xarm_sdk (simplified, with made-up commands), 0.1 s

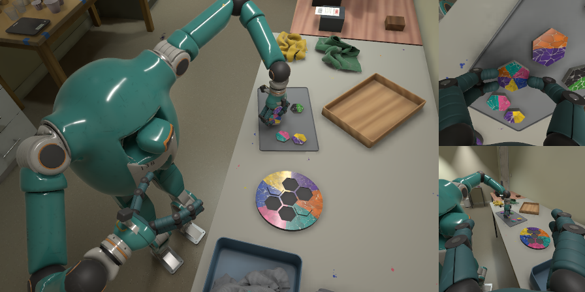R 377 -124 343, -5 100 -7, 100 5 4, 126, tips 0 -75 146, 12 74 147, -12 74 147. L 303 463 26, 0 -1 -100, 25 97 -1, 42, tips 0 32 130, 12 -27 131, -12 -27 131. Base. Camera 705 -303 937, -43 45 -78, 78 62 -6
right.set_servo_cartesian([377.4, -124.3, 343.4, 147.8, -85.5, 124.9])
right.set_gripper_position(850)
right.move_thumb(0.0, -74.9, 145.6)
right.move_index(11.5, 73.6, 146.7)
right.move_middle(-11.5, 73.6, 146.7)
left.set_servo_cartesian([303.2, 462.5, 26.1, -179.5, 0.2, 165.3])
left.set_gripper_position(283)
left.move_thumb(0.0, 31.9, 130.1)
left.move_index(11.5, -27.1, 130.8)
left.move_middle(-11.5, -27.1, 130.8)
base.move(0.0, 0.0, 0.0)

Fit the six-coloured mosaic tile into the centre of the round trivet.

right.set_servo_cartesian([377.3, -124.3, 343.6, 146.4, -85.4, 126.3])
left.set_servo_cartesian([307.7, 457.5, 36.7, -179.5, 0.2, 161.5])
left.set_gripper_position(183)
left.move_thumb(0.0, 24.4, 127.5)
left.move_index(11.5, -20.2, 128.8)
left.move_middle(-11.5, -20.2, 128.8)
base.move(-0.3, 0.1, 0.0)
